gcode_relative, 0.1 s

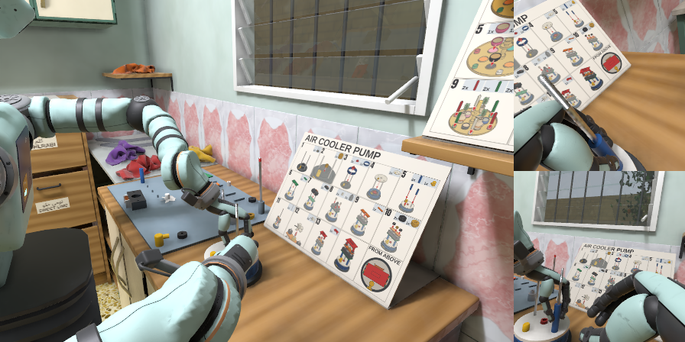R 380 -344 163, 13 74 -66, 90 19 39, 12, tips 13 27 104, 18 52 106, 4 52 105. L 460 -205 87, -6 -29 -95, -99 17 1, 9, tips 13 -27 104, 18 -49 106, 3 -48 105. Base. Camera 203 -765 464, 45 83 -32, 88 -48 -1

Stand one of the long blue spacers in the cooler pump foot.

T1 G91 G1 X0.0 Y0.0 Z0.0 A0.0 B0.0 C0.0 S11.9
T2 G91 G1 X0.0 Y0.0 Z0.0 A0.0 B0.0 C0.0 S12.0
T2 M100 (thumb) 0.1 1.1 0.1
T2 M100 (index) 0.4 -1.2 0.2
T2 M100 (middle) -0.1 -2.0 -0.2
